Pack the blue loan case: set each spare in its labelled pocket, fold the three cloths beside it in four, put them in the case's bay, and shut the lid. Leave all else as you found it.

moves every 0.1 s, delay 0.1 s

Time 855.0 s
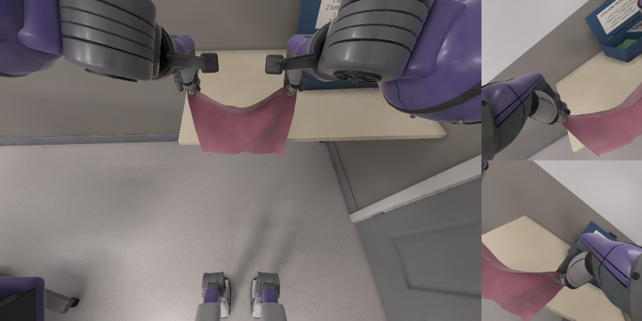C559 R526564332499598521499479598000t511539625i518549625m503548625r487547622e601538287 L475564331500598521501521402000t513459625i522452625m505449626r487453622e405499284 E500560

R503522502 L497523501
R503525502 L497526502
R503528502 L497528503e501516507
R503528503 L497528503e504513507
R502528503500501500500 L498528503
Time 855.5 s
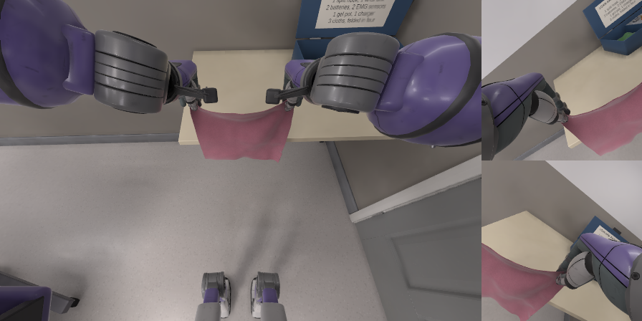C559 R528577333499598521499479598000t511539625i518549625m503548625r487547622e603545283 L474577332500598521501521402000t513459625i522452625m505449626r487453622e405507287 E500560

R500529503e499511497 L499529504
R499530504e499510497 L500530504
R500531505 L500531504e501528506
R500531505 L500531505e499531504
R500529506 L499530506e502525504
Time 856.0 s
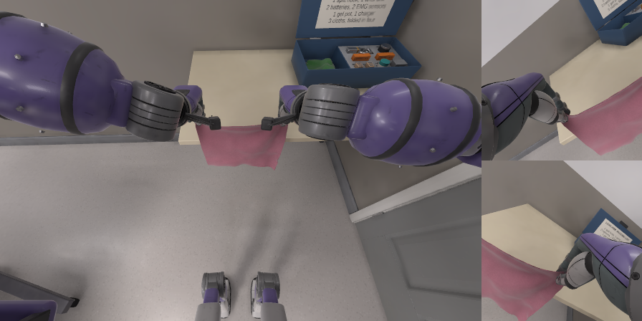C559 R528594335500598521500479598000t511539625i518549625m503548625r487547622e602551281 L473594334500598520501520402000t513459625i522452625m505449626r487453622e406519291 E500560

R500527507 L500527507e506518505
R501525508 L500524508
R500519509500500500500 L500519510
R500516511499500500500 L500516512
R500514515 L500514515499500500500
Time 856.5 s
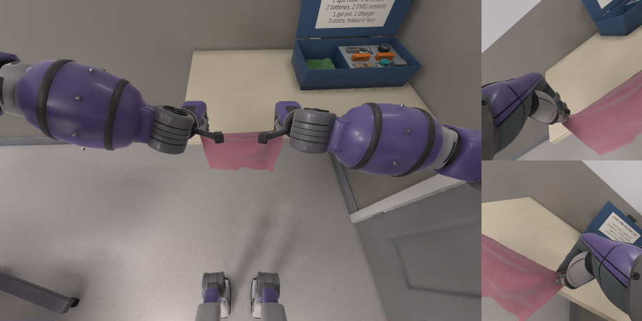C559 R528606339500598520499480598000t511539625i518549625m503548625r487547622e600556281 L473606339500598520501520402000t513459625i522452625m505449626r487453622e409527293 E500560

R500512518499500500500 L500512517498500500500
R500510520498500500500 L500510519e508501505
R500507521 L500508521499500500500e508500505
R500505520499500500500 L500505521499500500500e508499505
R500503520499500500500 L500503520499500500500
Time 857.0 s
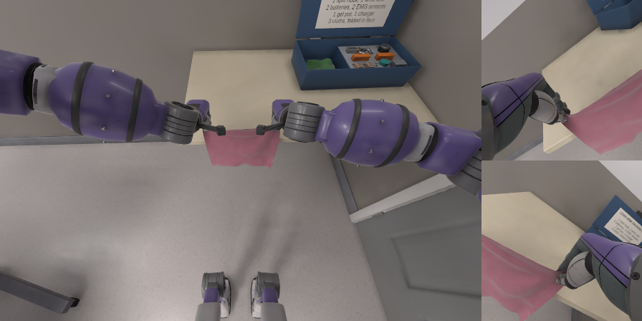C559 R528612349500598518500482598000t511539625i518549625m503548625r487547622e596557284 L473612349500598518501518402000t513459625i522452625m505449626r487453622e413529296 E500560

R500501520 L500501520499500500500
R500500520499499500500 L500500520
R500500520 L500500520499500500500
R500500520e491495509 L500500519
R500500520500500500500 L500500520
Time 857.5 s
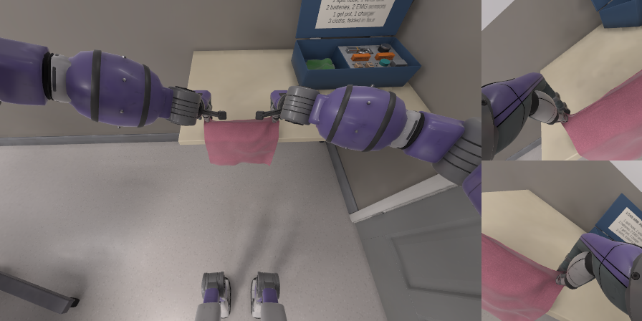C559 R528613360500599516499484599000t511539625i518549625m503548625r487547622e591556288 L473613359500599516501516401000t513459625i522452625m505449626r487453622e417528298 E500560

R500500521499501500500 L499500521500500500500e510498505
R500500521 L500501521499500500500
R500499520 L500500520
R500500519500500500500 L500499519
R500500515 L500499515500500500500
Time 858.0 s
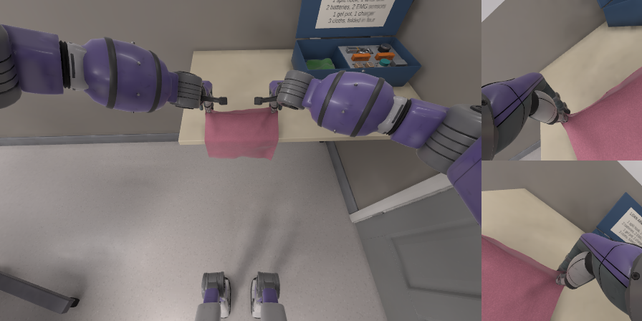C559 R528613371500599515500485599000t511539625i518549625m503548625r487547622e585555292 L473613370500599515501515401000t513459625i522452625m505449627r487453622e423528300 E500560

R500500511499500500500 L500500511
hold
R500500502 L500500502500500500500
hold
hold
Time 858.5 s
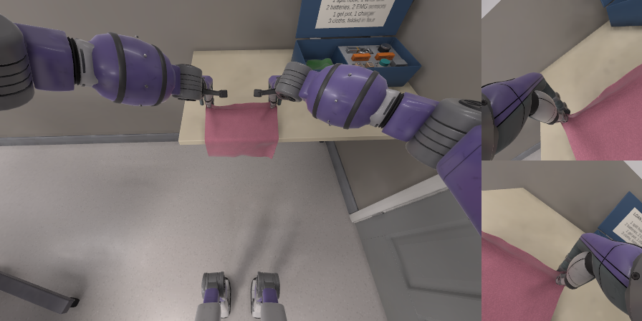C559 R528613375500599513500487599000t511539625i518549625m503548625r487547622e583554293 L473613374500599514501514401000t513459625i522452625m505449627r487453622e425529301 E500560

hold
hold
hold
hold
hold
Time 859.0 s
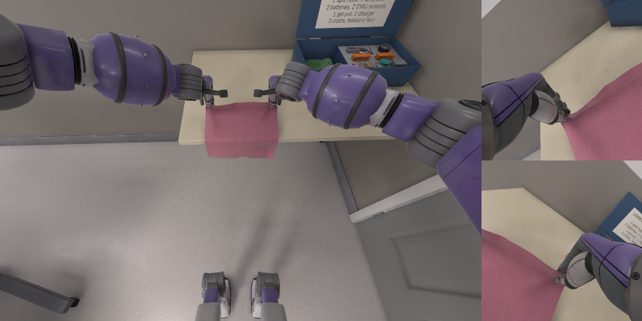C559 R528613375500599514500486599000t511539625i518549625m503548625r487547622e583554293 L473613374500599514501514401000t513459625i522452625m505449627r487453622e425529301 E500560

hold
hold
hold
hold
B501500500
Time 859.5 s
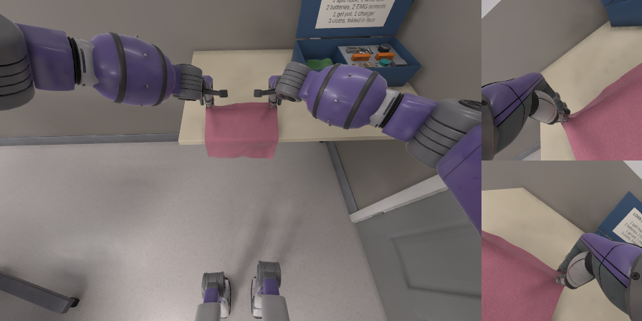C559 R528613375500599514500486599000t511539625i518549625m503548625r487547622e583555293 L473613374500599514501514401000t513459625i522452625m505449627r487453622e425529301 E500560

B507500500
B518500500
B533500500
B545500500
R500502503 L500503503499500500500 B554500500
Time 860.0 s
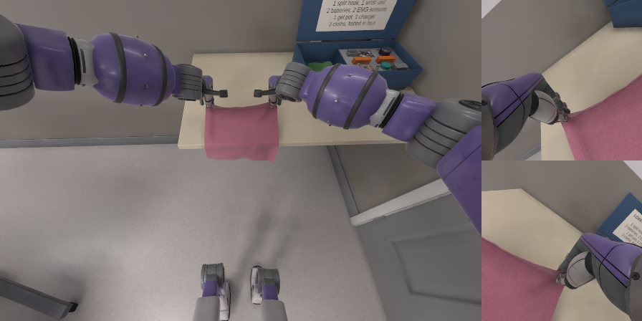C559 R528612375500599514500486599000t511539625i518549625m503548625r487547622e583555297 L473612375500599515501515401000t513459625i522452625m505449626r487453622e424529305 E500560

B560500500
L500500500 B562500500
B559500500
B552500500
B543500500
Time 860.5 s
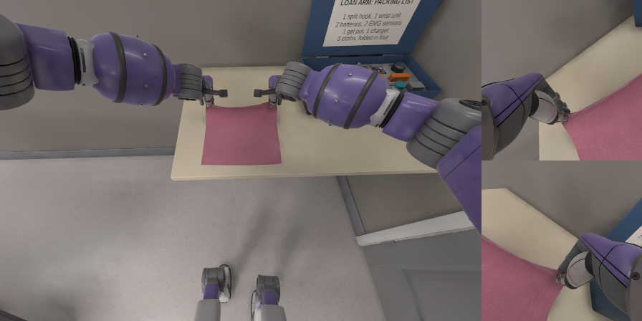C560 R528613374500599513500487599000t511539625i518549625m503548625r487547622e583554295 L473613374500599514501514401000t513459625i522452625m505449627r487453622e425529303 E500560

B532500500
B518500500
hold
hold
hold
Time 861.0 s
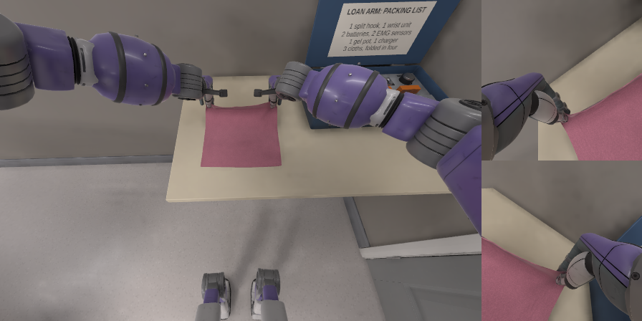C560 R528613374500599513500487599000t511539625i518549625m503548625r487547622e583554293 L473613374500599514501514401000t513459625i522452625m505449627r487453622e425529300 E500560

hold
hold
hold
hold
hold
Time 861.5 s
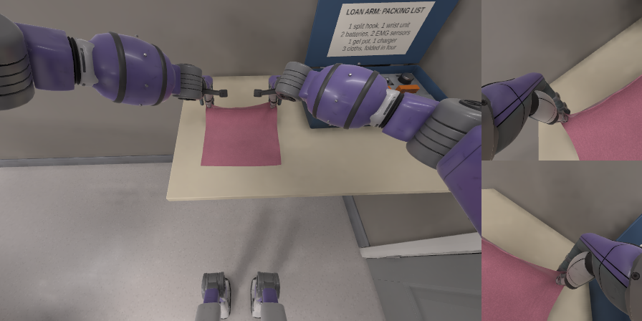C559 R528613375500599514500486599000t511539625i518549625m503548625r487547622e583554293 L473613374500599514501514401000t513459625i522452625m505449627r487453622e425529301 E500560

R500498497 L500497496
R501495493 L499494492
R501491489 L499491487
R501489486 L499490483
R501489484 L499490480
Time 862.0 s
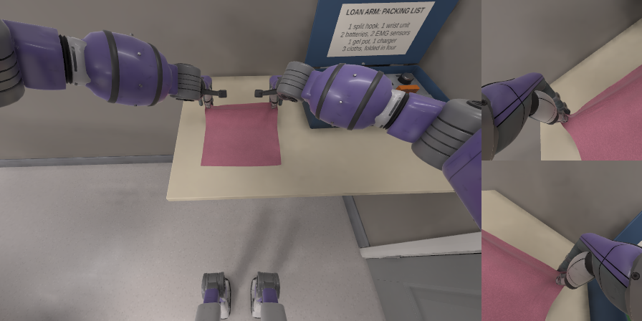C559 R528610371500599514500486599000t511539625i518549625m503548625r487547622e587554292 L473610370500599514501514401000t513459625i522452625m505449627r487453622e421527299 E500560

R502490482 L498490480
R502492482 L498492479e490491495
R501494482 L499493479
R501496481 L499495480
R501497481 L499497480
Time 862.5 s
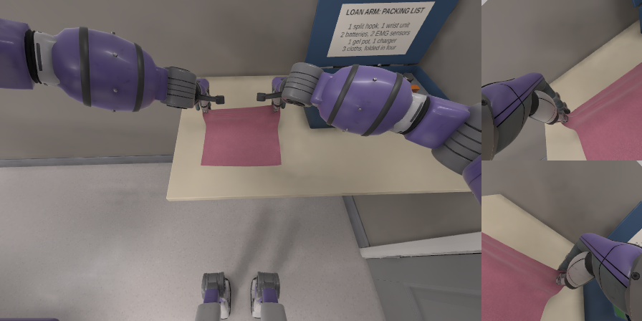C559 R528606362500599514500486599000t511539625i518549625m503548625r487547622e593553288 L473605359500599514501514401000t513459625i522451625m505449627r487453622e414523296 E500560

R501499481501500500500e510498493 L499499479501500500500
R500501480502500500500 L499501479502500500500
R500502479503500499500 L499503479502500500500
R500504478503499499500 L500504478503500500500e493504496
R501504479503500500500 L500504479503500500500e495504497
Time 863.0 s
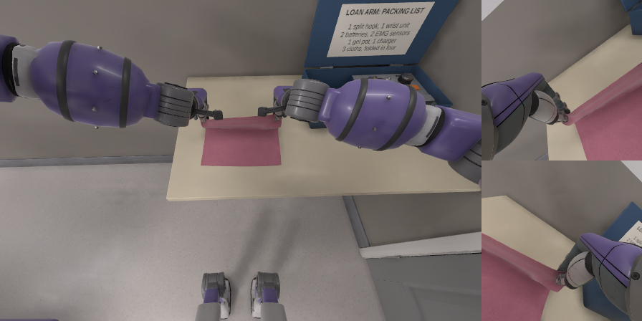C559 R528605351500598518499482598000t511539625i518549625m503548625r487547622e597554284 L472605348500599517501517401000t513459625i522452625m505449627r487453622e410525293 E500560

R501505480502500500500 L500505480503500501500e495507497
R500506482504500500500 L499507482504500501500e496510497
R500507483505500500500 L499508483505500500500e494516495
R500509483506500500500 L500509484506500500500e492523493
R501511484507500500500 L500510484507500500500e495523494
